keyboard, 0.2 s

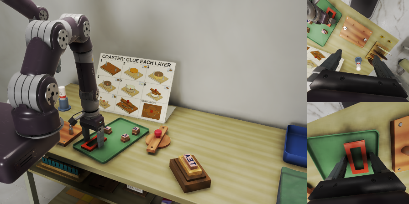R -247 695 1024, 0 100 -1, -85 0 53, 69. L -448 418 1153, 0 100 0, -99 0 12, 94. Base. Camera 715, 0 44 90, 100 -1 0

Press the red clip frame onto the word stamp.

R> a1 x40
